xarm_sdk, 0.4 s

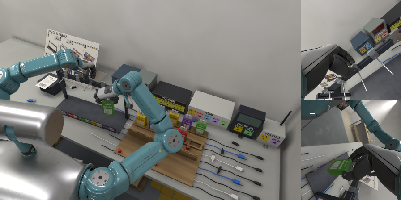R 478 -115 247, 37 15 -92, -23 97 6, 47, tips 15 16 124, 21 78 126, 4 78 125. L 632 42 232, 5 -1 -100, -99 13 -5, 17, tips 15 -31 124, 21 -62 126, 4 -62 125. Base. Camera -163 -436 948, 70 13 -70, 23 -97 5
right.set_servo_cartesian([478.3, -114.9, 246.8, 176.2, 23.0, -168.1])
right.set_gripper_position(420)
right.move_thumb(15.4, 15.7, 124.0)
right.move_index(21.2, 78.2, 125.5)
right.move_middle(4.2, 78.2, 125.1)
left.set_servo_cartesian([632.1, 41.8, 232.2, -177.0, 0.0, -97.4])
left.set_gripper_position(146)
left.move_thumb(15.1, -30.6, 124.4)
left.move_index(21.0, -62.1, 125.7)
left.move_middle(4.4, -62.0, 125.2)
base.move(0.0, 0.0, 0.0)

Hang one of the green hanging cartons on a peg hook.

right.set_servo_cartesian([480.5, -103.6, 243.8, 176.2, 22.9, -169.6])
right.set_gripper_position(288)
right.move_thumb(14.4, 23.7, 124.0)
right.move_index(21.1, 73.8, 124.6)
right.move_middle(4.2, 74.6, 124.4)
left.set_servo_cartesian([632.2, 41.9, 237.4, -177.0, -0.1, -97.4])
left.set_gripper_position(160)
left.move_index(21.0, -63.3, 125.8)
left.move_middle(4.5, -62.8, 125.2)
base.move(0.0, -0.1, 0.0)
